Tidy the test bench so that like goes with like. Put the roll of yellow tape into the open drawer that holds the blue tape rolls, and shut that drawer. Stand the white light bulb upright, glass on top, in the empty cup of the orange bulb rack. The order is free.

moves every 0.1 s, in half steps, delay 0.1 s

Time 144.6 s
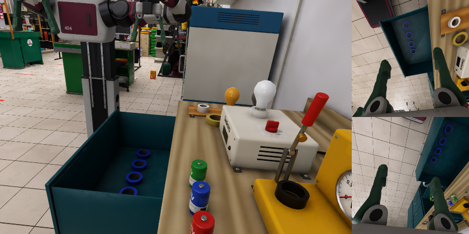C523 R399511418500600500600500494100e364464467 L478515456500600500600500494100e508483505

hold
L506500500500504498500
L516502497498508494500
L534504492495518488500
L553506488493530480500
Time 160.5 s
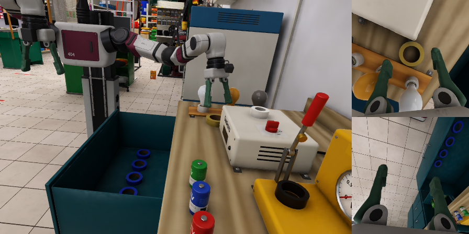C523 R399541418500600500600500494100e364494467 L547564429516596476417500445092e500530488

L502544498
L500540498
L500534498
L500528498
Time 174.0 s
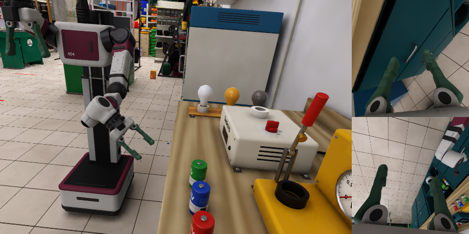C523 R391529414503600495599497488100e358490466 L483603409576563484447546429065e440571477

hold
hold
hold
hold
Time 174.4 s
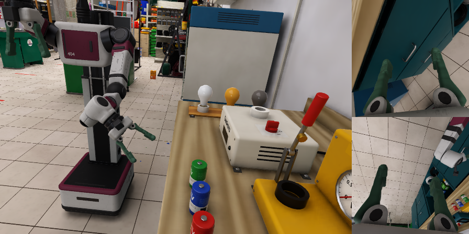C523 R392529414503600495599497488100e358490466 L483603409576563484447546429100e440571477

hold
hold
hold
hold
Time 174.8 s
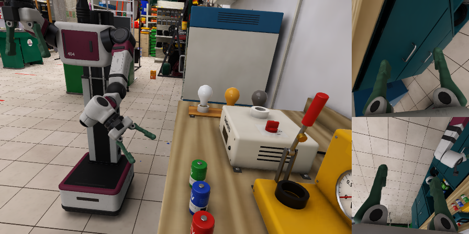C523 R392529414503600495599497488100e358490466 L483603409576563485447546429100e440571477

hold
hold
hold
hold
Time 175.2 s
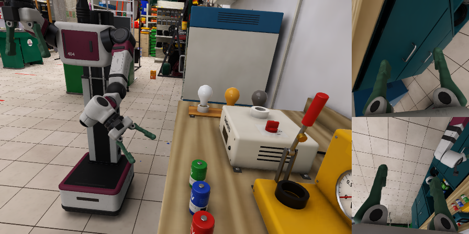C523 R391529414503600495599497488100e358490466 L483603409576563485447546429100e440571477

done
